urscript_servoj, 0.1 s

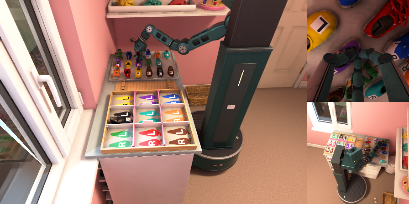R joints -65 47 69 21 -80 136, 317 556 42, 16 6 -99, 32 -95 -1, 6, tips 0 -11 153, 10 6 153, -10 6 153. Torso joints 477. Base. Camera -1046 522 758, 76 -4 -65, -5 -100 -1
servoj([-1.1326, 0.8247, 1.2037, 0.3653, -1.4019, 2.3765])
rq_move(245)
set_thumb([0.000, -0.011, 0.153])
set_index([0.010, 0.006, 0.153])
set_middle([-0.010, 0.006, 0.153])
set_torso([0.477])
set_base([0.000, 0.000, 0.0000])

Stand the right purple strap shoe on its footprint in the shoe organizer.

servoj([-1.1330, 0.8257, 1.2038, 0.3647, -1.4038, 2.3777])
rq_move(222)
set_thumb([0.000, 0.015, 0.135])
set_index([-0.021, -0.012, 0.126])
set_middle([0.020, -0.012, 0.126])
set_base([0.000, 0.000, 0.0004])
